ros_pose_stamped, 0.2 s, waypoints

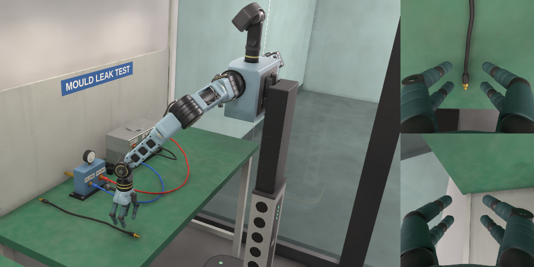R 456 -420 207, 60 -22 -77, 28 96 -5, 45, tips 19 -31 131, 19 31 131, -19 30 131, -19 -31 131. L 284 601 64, 0 0 -100, 1 -100 0, 44, tips 18 30 131, 19 -31 131, -19 -30 131, -19 30 131. Base. Camera -483 1637 948, 39 -84 -38, -89 -44 7
right_pose: {position: {x: 0.4556, y: -0.4197, z: 0.2067}, orientation: {x: 0.124, y: 0.932, z: -0.073, w: 0.332}}
right_gripper: {position: 0.0451}
right_thumb: {thumb_x: 0.0187, thumb_y: -0.0305, thumb_z: 0.1308}
right_index: {index_x: 0.0186, index_y: 0.0308, index_z: 0.1306}
right_middle: {middle_x: -0.0186, middle_y: 0.0300, middle_z: 0.1308}
right_ring: {ring_x: -0.0186, ring_y: -0.0305, ring_z: 0.1307}
left_pose: {position: {x: 0.2841, y: 0.6010, z: 0.0639}, orientation: {x: -1.000, y: -0.004, z: -0.002, w: 0.001}}
left_gripper: {position: 0.0445}
left_thumb: {thumb_x: 0.0185, thumb_y: 0.0301, thumb_z: 0.1310}
left_index: {index_x: 0.0186, index_y: -0.0306, index_z: 0.1310}
left_middle: {middle_x: -0.0186, middle_y: -0.0304, middle_z: 0.1311}
left_ring: {ring_x: -0.0186, ring_y: 0.0304, ring_z: 0.1310}
base: {forward: 0.0000, left: 0.0000, turn_left: 0.000}

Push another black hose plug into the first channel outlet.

right_pose: {position: {x: 0.4557, y: -0.4196, z: 0.2066}, orientation: {x: 0.124, y: 0.932, z: -0.073, w: 0.332}}
right_thumb: {thumb_x: 0.0187, thumb_y: -0.0306, thumb_z: 0.1307}
right_index: {index_x: 0.0186, index_y: 0.0311, index_z: 0.1306}
right_middle: {middle_x: -0.0186, middle_y: 0.0299, middle_z: 0.1309}
right_ring: {ring_x: -0.0186, ring_y: -0.0310, ring_z: 0.1306}
left_pose: {position: {x: 0.2851, y: 0.6024, z: 0.0572}, orientation: {x: -1.000, y: 0.001, z: -0.002, w: 0.001}}
left_gripper: {position: 0.0379}
left_thumb: {thumb_x: 0.0185, thumb_y: 0.0251, thumb_z: 0.1310}
left_index: {index_x: 0.0186, index_y: -0.0256, index_z: 0.1310}
left_middle: {middle_x: -0.0186, middle_y: -0.0254, middle_z: 0.1311}
left_ring: {ring_x: -0.0186, ring_y: 0.0255, ring_z: 0.1310}
base: {forward: -0.0001, left: 0.0000, turn_left: 0.000}
